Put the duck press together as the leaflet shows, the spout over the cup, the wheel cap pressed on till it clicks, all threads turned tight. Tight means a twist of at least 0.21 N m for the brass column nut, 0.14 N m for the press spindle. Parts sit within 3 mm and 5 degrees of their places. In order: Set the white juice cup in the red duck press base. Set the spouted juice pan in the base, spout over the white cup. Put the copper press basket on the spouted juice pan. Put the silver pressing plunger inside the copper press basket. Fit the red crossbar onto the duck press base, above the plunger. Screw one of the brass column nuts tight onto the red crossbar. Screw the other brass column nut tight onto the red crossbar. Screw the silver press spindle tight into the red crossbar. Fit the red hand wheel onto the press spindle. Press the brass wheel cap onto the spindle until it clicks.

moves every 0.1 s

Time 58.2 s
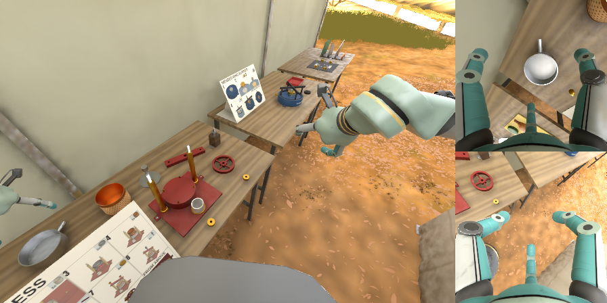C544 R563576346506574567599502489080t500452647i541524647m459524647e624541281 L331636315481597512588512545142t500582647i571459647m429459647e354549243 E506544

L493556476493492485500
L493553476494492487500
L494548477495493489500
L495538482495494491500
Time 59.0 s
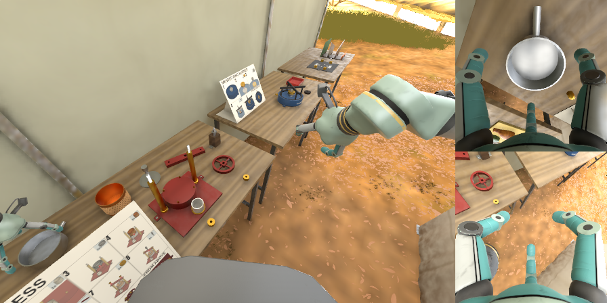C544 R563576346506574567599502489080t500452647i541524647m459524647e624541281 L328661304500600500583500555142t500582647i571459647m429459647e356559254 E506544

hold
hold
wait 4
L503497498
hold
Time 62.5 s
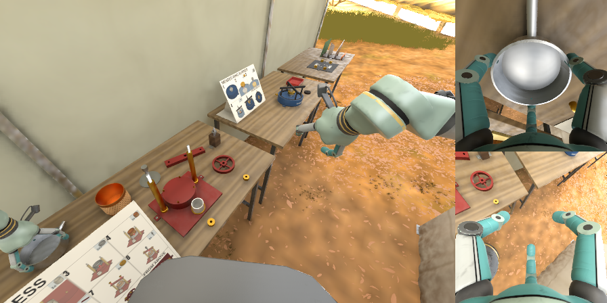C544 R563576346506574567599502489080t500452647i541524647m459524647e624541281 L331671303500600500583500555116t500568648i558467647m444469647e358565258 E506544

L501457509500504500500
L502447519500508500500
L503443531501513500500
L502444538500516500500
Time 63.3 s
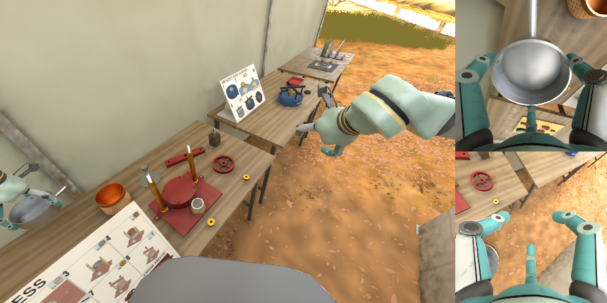C544 R563576346506574567599502489080t500452647i541524647m459524647e624541280 L332637326500600500597500526116t500568648i558467647m444469647e358558262 E506544

L508446544500520501500e514492541
L514447543500521501500i459524495
L524450540500521501500
L534455536500522500500
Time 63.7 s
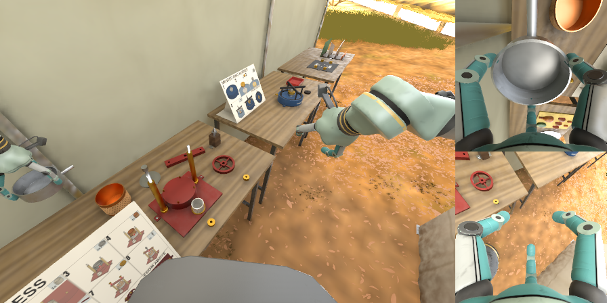C544 R563577346506574567599502489080t500452647i541524647m459524647e625541280 L337621341500600500600500501116t500568648i558467647m444469647e362555274 E506544

L546461529500522500500
L555468523500522500500
L563475516500521500500
L566481511501520500500
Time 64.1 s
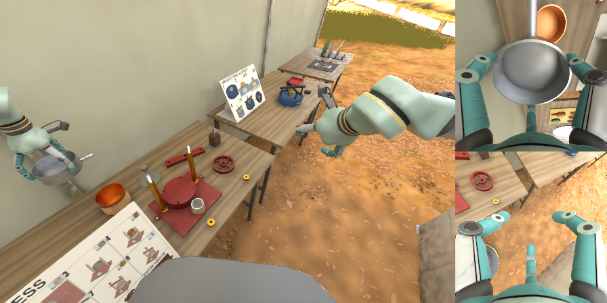C544 R563577346506574567599502489080t500452647i541524647m459524647e624541280 L355611349500600500597500475116t500568648i558468647m444469647e364551279 E506544

L568484509501519500500
L568485508500519500500
L568485508500519499500
L568485508500518499500
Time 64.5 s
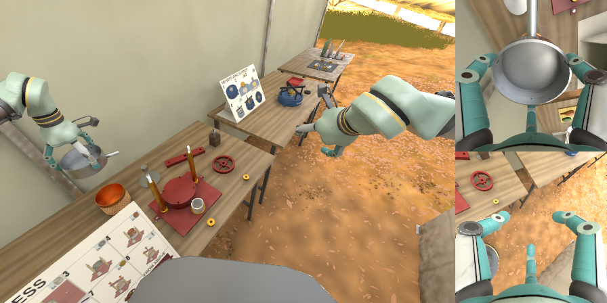C544 R563577346506574567599502489080t500452647i541524647m459524647e624541280 L378607353500600500589500454116t500568648i558468647m444469647e366550282 E506544

L568484508500518499500i459525495
L568484508500518500500
L568485507500519500500
L568485507500519500500
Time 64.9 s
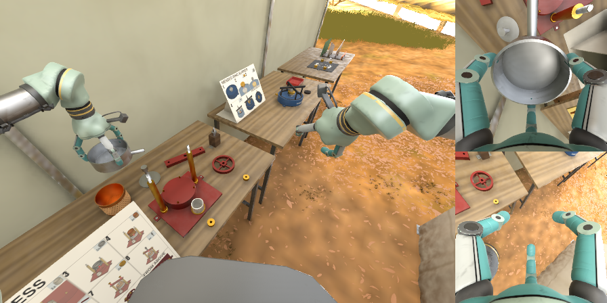C544 R562577346506574567599502489080t500452647i541524647m459524647e624541280 L401602356500600500577500436116t500568648i558468647m444469647e371548290 E506544

L568484507500519499500
L568485508500519499500
L567488508500520499500
L566493508500521500500
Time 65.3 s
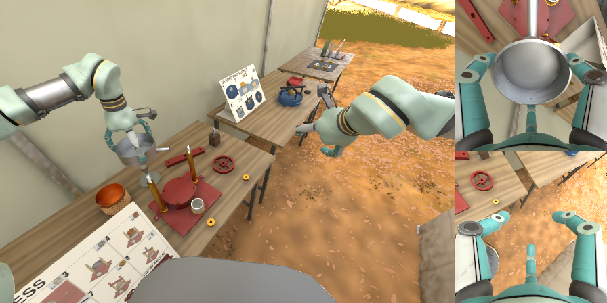C544 R562577346506574567599502489080t500452647i541524647m459524647e624541280 L424599359500600500560500420116t500568648i558468647m444469647e381545300 E506544

L561503506500522500500
L553516505500522500500
L540533504500523500500
L528546503500523500500
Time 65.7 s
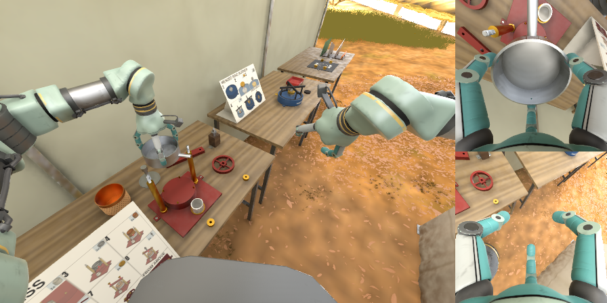C544 R562577346506574567599502489080t500452647i541524647m459524647e623541280 L441606361499600499536500407116t500568648i559468647m444469647e391547310 E506544

L516557501501522499500
L507563499501520499500
L502565498501519499500
L500565498500518500500
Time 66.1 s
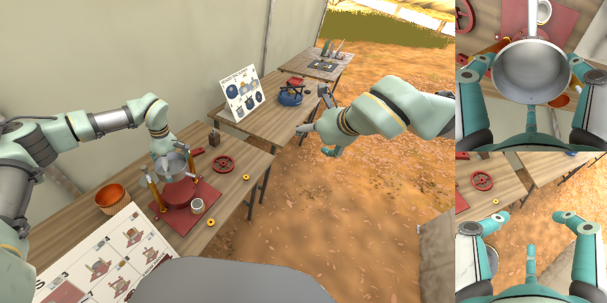C544 R562577346506574567599502489080t500452647i541524647m459524647e624541280 L444628361500600500512500401116t500568648i559468647m444469647e394558311 E506544

L500561498500517500500
L500554498500516500500t501472500m539522495
L500541499501512500500
L500529499500509500500
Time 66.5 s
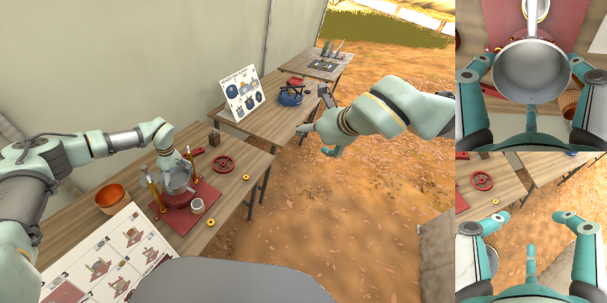C544 R562577346506574567599502489080t500452647i541524647m459524647e624541280 L444647361500600500495500400116t500568648i559468647m444469647e397568311 E506544

L500515498e506515500
Le504509500
hold
hold
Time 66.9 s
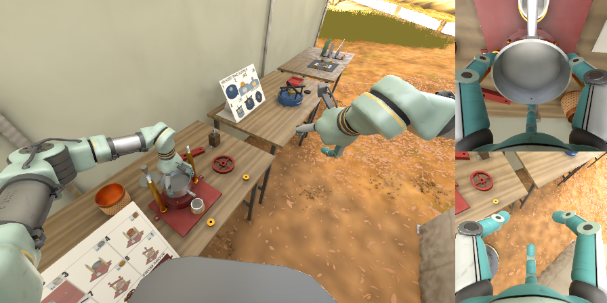C544 R562577346506574567599502489080t500452647i541524647m459524647e624541280 L444650361500600499492499400116t500568648i559468647m444469647e398571311 E506544

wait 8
L499497499
hold
Lt501472500i459525495m538523495
hold
hold
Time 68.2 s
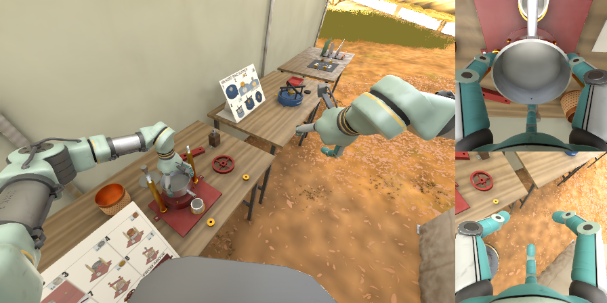C544 R562577346506574567599502489080t500452647i541524647m459524647e624541280 L444650361500600499492499400116t500568648i558468647m444469647e398571311 E506544

L500505498
L499511499
L499515499
L499513499
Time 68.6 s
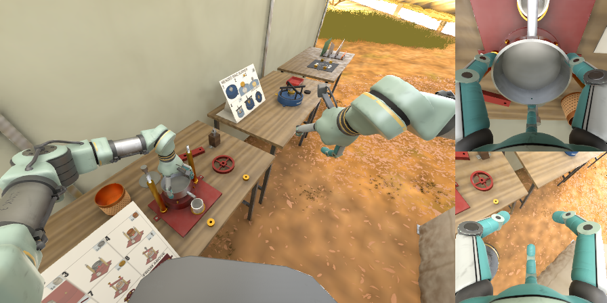C544 R562577346506574567599502489080t500452647i541524647m459524647e624541280 L443653361500600499492499400116t500568648i558468647m444469647e398573311 E506544

L500511499
L500510498
L500506499
hold
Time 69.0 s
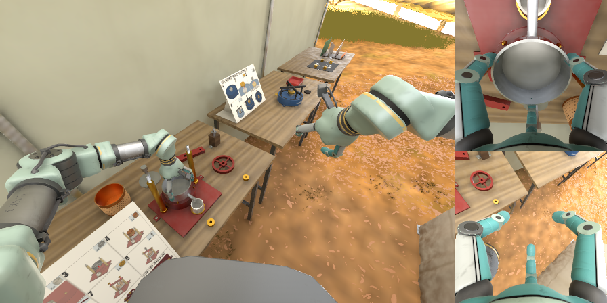C544 R562577346506574567599502489080t500452647i541524647m459524647e624541280 L443658361500600499492499400116t500568648i558468647m444469647e399576311 E506544

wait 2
Lt501480502i469520499m529517499
Lt500493501i489507501m510506501
Lt500501500i501500500m499500500
Lt500502500i502499500m498499500
Lt500503500i503498500m497498500
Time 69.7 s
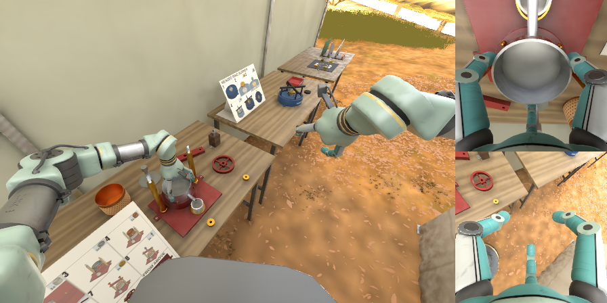C544 R562577346506574567599502489080t500452647i541524647m459524647e624541280 L443658361500600499492499400121t500571647i560467647m442469647e399576311 E506544

Lt500503500i503498500m497498500
Lt500509499i508494500m491493500
Lt500507499i506495500
Li504496500
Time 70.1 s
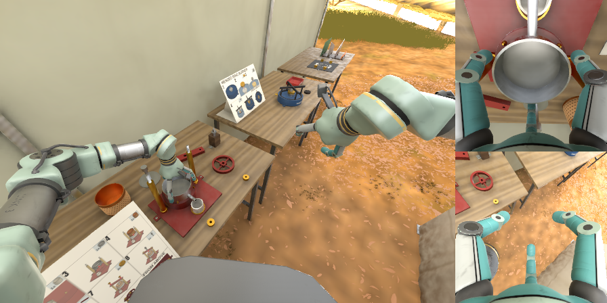C544 R562577346506574567599502489080t500452647i541524647m459524647e624541280 L443658361500600500492499400139t500579647i568462647m433463647e399576311 E506544

hold
L500500498
Lt500499500m500499500
Lt500499500
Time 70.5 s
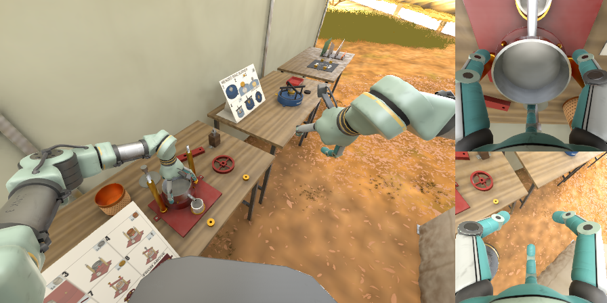C544 R562577346505574567599502489080t500452647i541524647m459524647e624541280 L443658361500600499492499400142t500579646i568461647m432460647e399576311 E506544

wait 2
L499486499
L499473499t500498500i498501500m502501500
L499454499502499500500t500496502i495503502m505503502
L500442498505498500500t500499500i499501500m501501500
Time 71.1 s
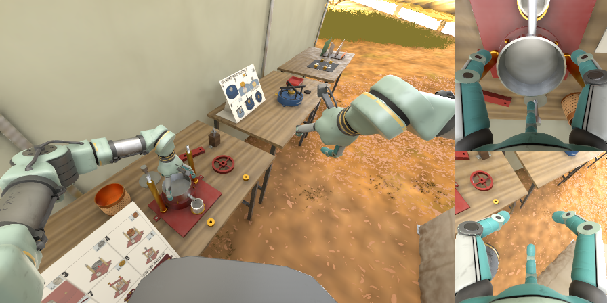C544 R562577346505574567599502489080t500452647i541524647m459524647e624541280 L443651361500600500492500400138t500577647i567462647m433461647e398572311 E506544

L500434498511496500500t500496501i495503501m504503501
L500431497516493499500t500492501i490505502m509506502
L500431497520492499500t500502499i502499499m498499499
L500430497522491498500t500504499
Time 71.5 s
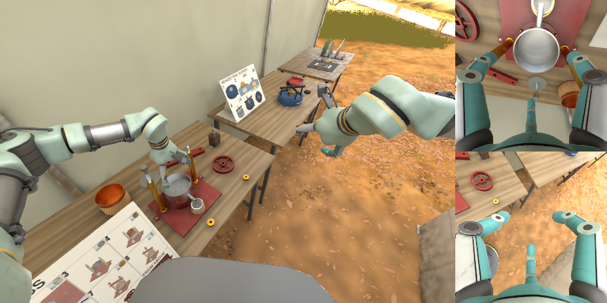C544 R562577346505574567599502489080t500452647i541524647m459524647e624541280 L443628361500599516499516401124t500571648i560465649m439465649e389560307 E506544

L500431496522491498500m494496498
L500431496522491497500i503498499e483479486
L500432497522492497500
L499432497522492497500
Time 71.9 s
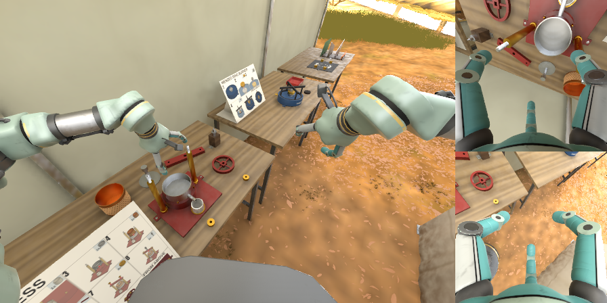C544 R562577346506574567599502489080t500452647i541524647m459524647e624541280 L443605361500591542510541409137t500577647i566462647m434462647e382552302 E506544

L495436497521491496500
L489442495519491495500
L478459494514490495500
L467477493509490495500
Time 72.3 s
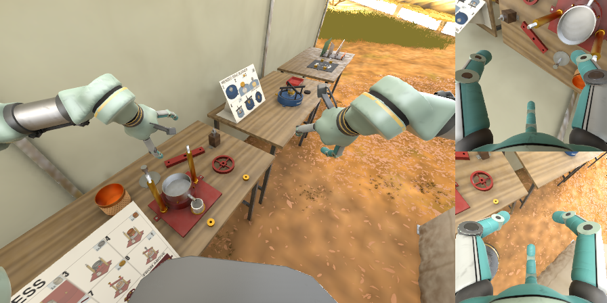C544 R562577346505574567599502489080t500452647i541524647m459524647e624541281 L440585361499579561521560423138t500577647i566462647m433462647e376546297 E506544

L456501492502490496500
L449519492496490496500
L445533492492490497500
L445539492489491498500
